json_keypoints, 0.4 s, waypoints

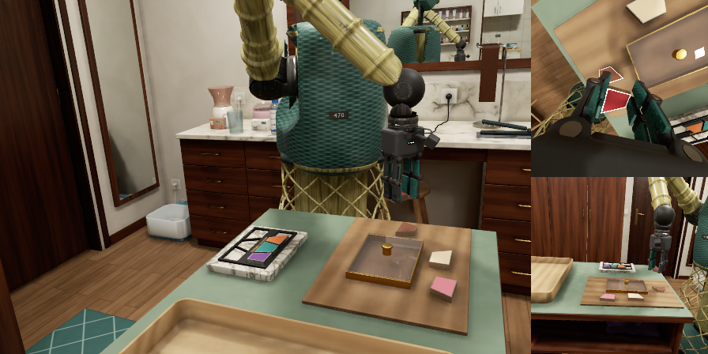R 603 126 123, 0 0 -100, 45 -89 0, 37. Base. Camera 1571 -104 464, -95 -8 -29, -6 100 -7
{"arm": {"points": [603.1, 126.2, 243.2, 590.0, 152.0, 123.2, 615.7, 100.6, 123.1]}, "base": [0.0, 0.0, 0.000]}

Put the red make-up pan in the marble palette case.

{"arm": {"points": [599.9, 61.7, 246.4, 581.4, 72.1, 126.5, 617.7, 51.2, 126.4]}}
